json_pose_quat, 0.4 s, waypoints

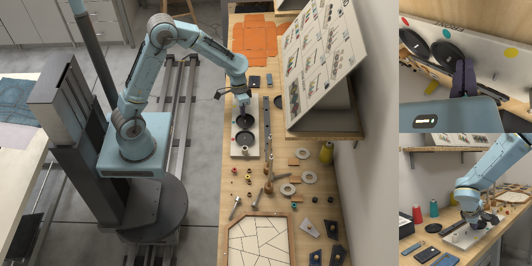R 516 79 33, 12 -43 -89, -23 86 -45, 2. Base. Camera 535 -960 1169, -13 63 -77, 99 8 -10
{"arm": {"position": [0.516, 0.079, 0.033], "rotation": [0.034, -0.130, 0.964, -0.229], "gripper": 0.002}, "base": [0.000, 0.000, 0.000]}

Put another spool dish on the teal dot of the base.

{"arm": {"gripper": 0.017}}
